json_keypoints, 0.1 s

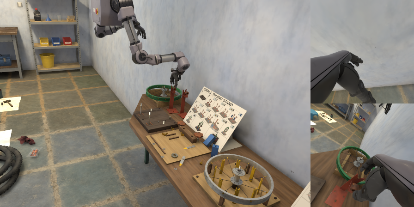R 436 -284 226, 0 0 -100, 17 99 0, 59, tips 15 10 124, 24 84 125, 5 84 125, -11 40 66, -27 37 60. L 440 419 451, 0 0 -100, -93 -38 0, 96, tips 15 12 123, 26 -105 124, 5 -106 125, -16 -106 122, -40 -102 103. Base. Camera -496 -1770 871, 42 80 -42, 90 -44 6
{"right": {"points": [436.1, -284.5, 345.9, 429.7, -323.0, 225.8, 442.9, -245.5, 225.9], "thumb": [15.2, 10.0, 124.3], "index": [23.8, 83.8, 125.5], "middle": [5.0, 83.6, 125.2], "ring": [-11.3, 40.0, 66.0], "little": [-26.9, 37.1, 59.5]}, "left": {"points": [439.4, 419.3, 571.2, 386.1, 397.7, 451.0, 493.6, 441.3, 451.4], "thumb": [15.0, 12.0, 123.1], "index": [25.9, -105.4, 124.4], "middle": [5.0, -106.2, 125.3], "ring": [-16.1, -106.3, 121.7], "little": [-39.7, -102.0, 103.2]}, "base": [0.0, 0.0, 0.000]}

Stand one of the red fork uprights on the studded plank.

{"right": {"points": [436.1, -285.7, 317.7, 429.8, -324.4, 197.6, 442.8, -246.7, 197.8], "thumb": [15.3, 9.8, 124.3], "index": [23.8, 84.4, 125.1], "middle": [5.0, 83.4, 125.3], "ring": [-11.3, 39.9, 65.8], "little": [-27.1, 37.1, 59.6]}}
